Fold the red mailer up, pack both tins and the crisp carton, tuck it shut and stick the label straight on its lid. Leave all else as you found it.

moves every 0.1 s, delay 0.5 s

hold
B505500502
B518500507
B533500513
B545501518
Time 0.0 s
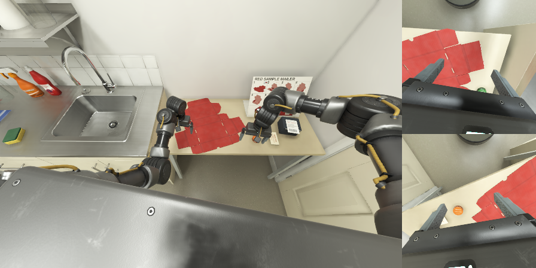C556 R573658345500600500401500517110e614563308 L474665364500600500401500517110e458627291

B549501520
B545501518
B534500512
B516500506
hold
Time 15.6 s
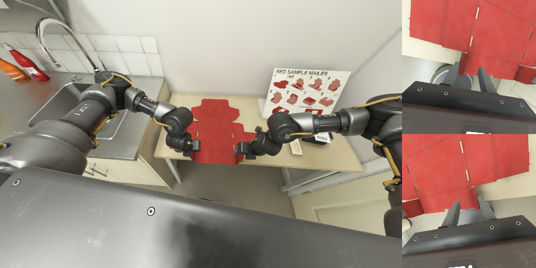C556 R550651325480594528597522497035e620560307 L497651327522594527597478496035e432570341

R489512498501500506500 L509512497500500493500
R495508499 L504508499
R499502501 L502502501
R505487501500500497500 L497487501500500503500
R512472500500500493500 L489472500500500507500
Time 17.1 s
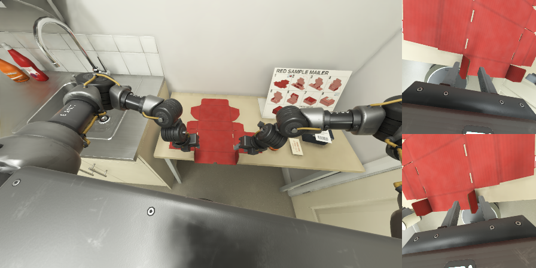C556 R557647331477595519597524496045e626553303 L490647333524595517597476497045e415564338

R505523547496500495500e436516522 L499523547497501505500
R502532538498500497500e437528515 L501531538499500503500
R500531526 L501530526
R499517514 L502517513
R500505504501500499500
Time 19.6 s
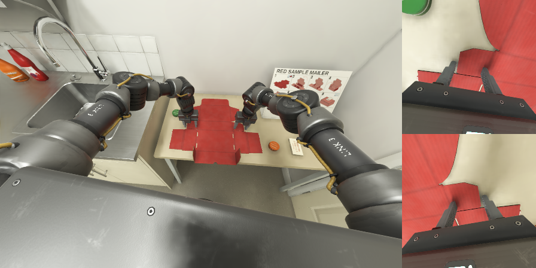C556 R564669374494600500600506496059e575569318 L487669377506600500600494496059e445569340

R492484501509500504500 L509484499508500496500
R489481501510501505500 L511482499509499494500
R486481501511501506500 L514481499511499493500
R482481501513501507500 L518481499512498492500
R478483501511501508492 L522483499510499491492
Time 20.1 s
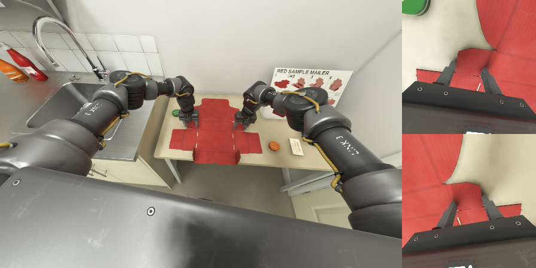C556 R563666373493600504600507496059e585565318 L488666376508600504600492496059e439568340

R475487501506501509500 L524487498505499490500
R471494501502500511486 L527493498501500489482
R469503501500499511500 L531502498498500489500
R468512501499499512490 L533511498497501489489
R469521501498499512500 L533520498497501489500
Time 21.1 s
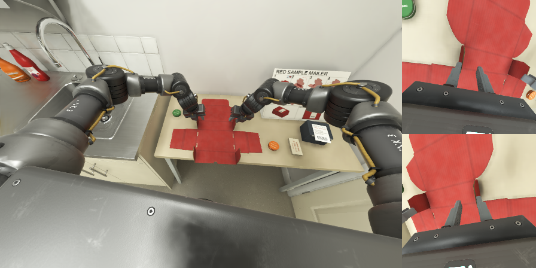C556 R547650376474592529596528497030e602560316 L505650378528592526596472496031e431566342

R497507499 L503506499
R501496501500500499500 L500497501500500501500
R506481500500500495500 L494481501500500505500
R518468500500500492500 L483468501500500507500
R535465497499500492500 L465465501500500508500e479467507
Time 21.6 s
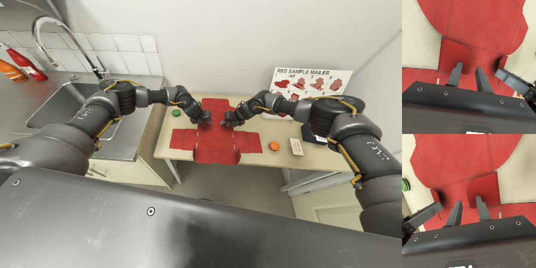C556 R537662375461588527591541497032e598571313 L513662375540588524591459496032e433576337

R549472494497500492511 L450472499498500509511e470468504
R556484487492498491500 L443483494493502511500
R556495481488497489519 L442495487490503512520
R554504475487497489500 L443504481489503512500
R548513470489498491507 L446513475489502511506
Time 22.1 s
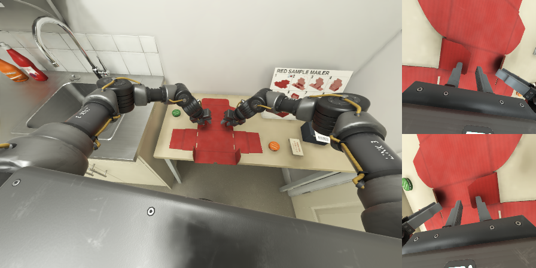C556 R542654374467590527594535497032e603562313 L509654375535590524593465496032e429568339

R543521465491499492500 L453521470491501509500
R537528462492499493504 L458528466493501508504
R534531462493499494500e514510491 L462531466494501507500
R527526469494499495500 L468526472495501506500
R515513484 L483514485497501503500
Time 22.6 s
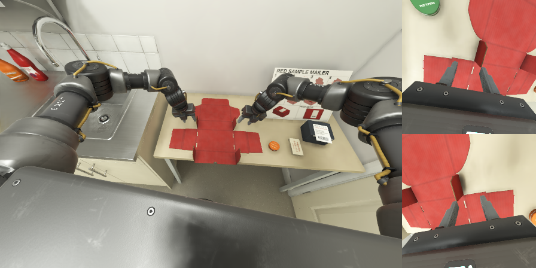C556 R569649366482598512598518496056e612553311 L482649369519598512598482496056e416559338

R504503495
hold
hold
R500500500
hold
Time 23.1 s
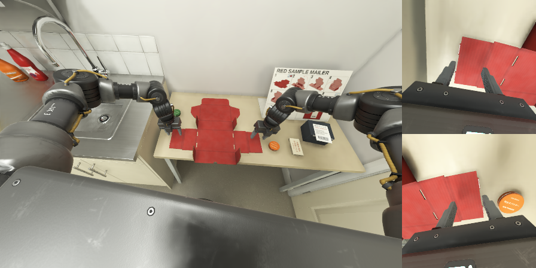C556 R586662349493600500600507496060e618557307 L462662354507600501600493496060e407565334

R500504500 L501504500
R499514500 L503513500
R498519500 L504519501
R498516500 L503516501
R497509501 L502509500
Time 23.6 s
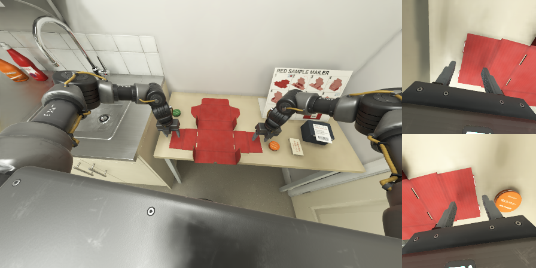C556 R586662349493600500600507496060e619557306 L462662354507600500600493496060e407565334

R495504500 L504504499
R492504500 L507504499e507501502
R490503500 L509503499e506500502
R490502500 L510502499e504501501
R493500500 L508500499
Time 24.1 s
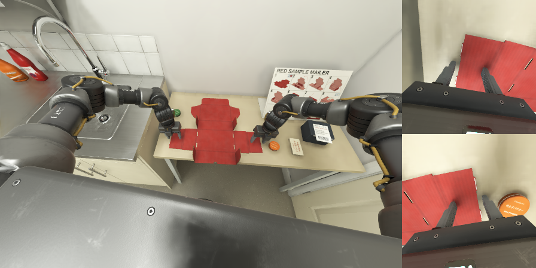C556 R586668349494600500600506496060e616562307 L463668355506600500600494496061e410569335

R495497500501500502500 L506496499501500498500
R497493500504501500500 L504492500504500499500
R495487500507501498500 L505487500508499500500
R493483500510500497500 L507484499511499502500
R489481501512500498500 L510481499511500502500
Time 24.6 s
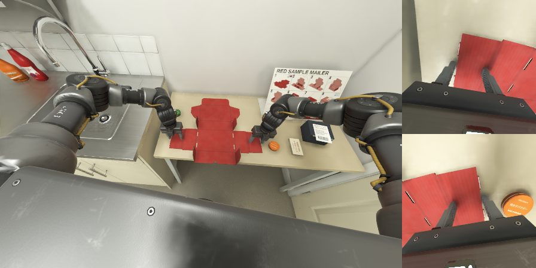C556 R584668349495600500600505496060e615562308 L466668354505600500600495495061e413568336

R485480501512500499500 L514480499511500500500
R488486501509500502500 L512486500509500497500
R498500501505499506500 L501500500505500494500
R508514500501500509500 L492513500501500491500
R514520500500500511500 L486520501499500489500
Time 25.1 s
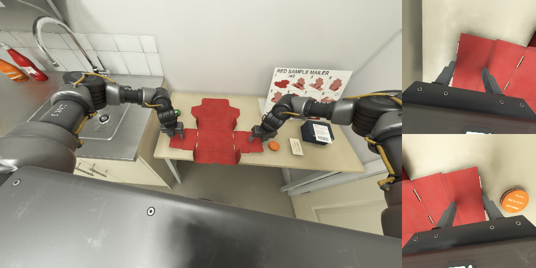C556 R583662349500599513600501495061e619558306 L467663354501599513600499496061e413566336

R509516500501500510500 L491516501499500490500
R498508499502500508500 L502508500501500492500
R487498500503500506500 L512497499502500494500
R486487501503501504500 L513488499502499496500
R487481501503501503500 L513481499502499496500
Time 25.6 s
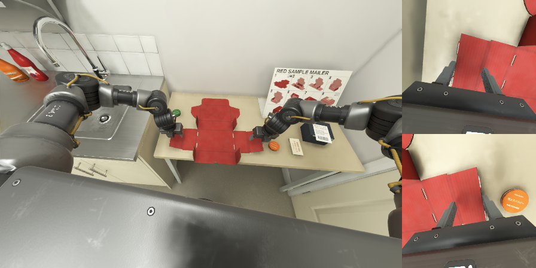C556 R584664349492598520599509496060e627560300 L465664354510597520599491495060e404568332

R486478501503501505500 L514478499502499494500
R488481500502500507478 L512480499502500492478e491491498
R496488499501500509500e511495491 L504488499501500491500e484495493
R501497500501500507461 L499497500500500493460e484501491
R501504500 L500505500
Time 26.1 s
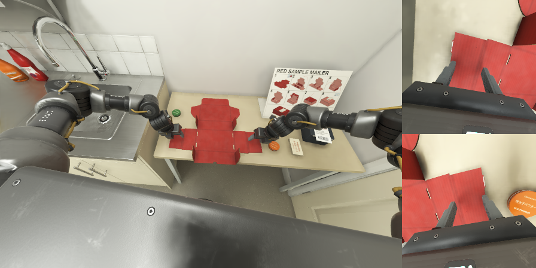C556 R580662349482595525598519496060e630561297 L469662354519595523598481496060e400569330

R497506500500500500500 L502507500500500500500
R498505500
hold
hold
R500499500500500500482 L500500499500500500482
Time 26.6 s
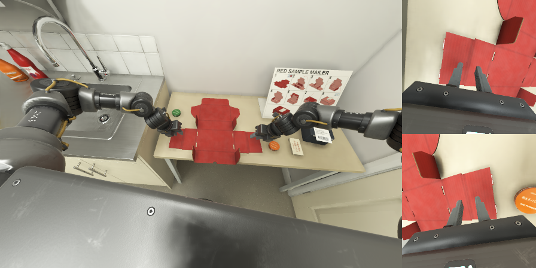C556 R577657349472592527595530496018e634559294 L472657354530592525595470496018e394567328

hold
hold
hold
hold
hold
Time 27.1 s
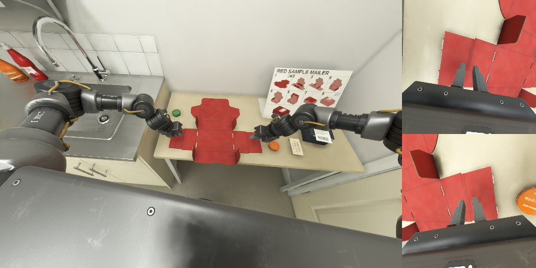C556 R577658349473592527596529496018e634560294 L472658354529592525596471496018e395568328

hold
hold
hold
hold
R505503499495499496519 L494502501496501504519
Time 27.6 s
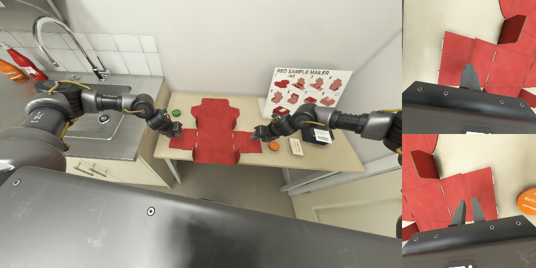C556 R577658349473592527596529496001e634560294 L472658354529592525596471496000e395568328

R511506499491498493537 L487505501492502509537
R514506500488498491500 L484506503489502511500
R515507499488498490540 L484507502489502511540
R514506499488498490540 L485506502489502511527
R513508498489498491529 L485508500490502510516
R508514499492499493500 L491515500493501507500
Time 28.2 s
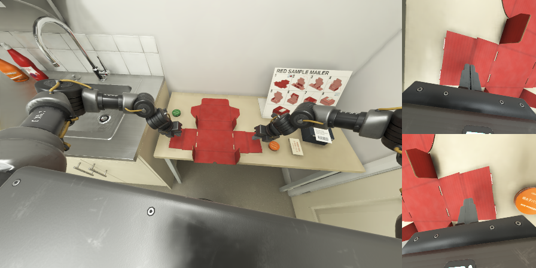C556 R579659349477595521597525496002e631559298 L470659354525595520597476496015e398567330

R503521500495499496500 L496521500496501504500
R500519499 L500519500498501502500
R499512500 L502512500
R497505500 L504505499
R494504500 L507504499
